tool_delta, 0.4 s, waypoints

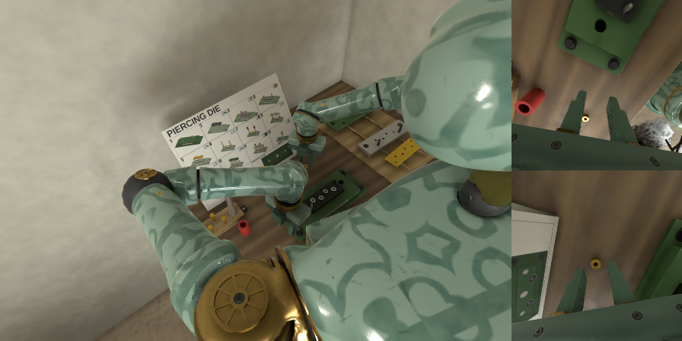R 88 745 596, 0 100 0, 90 0 -43, 30. L 3 697 333, -6 100 -6, 73 0 -68, 30. Base. Camera 779, -9 79 61, 99 12 0

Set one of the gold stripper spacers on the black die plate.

R500500500500500500500 L412495546498508469500 B500500500
